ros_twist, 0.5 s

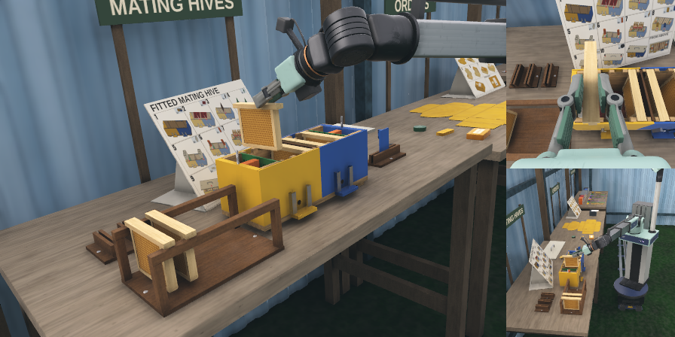R 1000 -70 277, 44 -77 -47, -87 -49 -1, 19. Camera 1206 748 408, -19 -93 -31, -97 23 -10

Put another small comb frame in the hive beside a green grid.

twist: {linear: {x: -0.020, y: -0.035, z: -0.013}, angular: {x: 0.00, y: 0.00, z: 0.00}}
gripper: {position: 0.000}
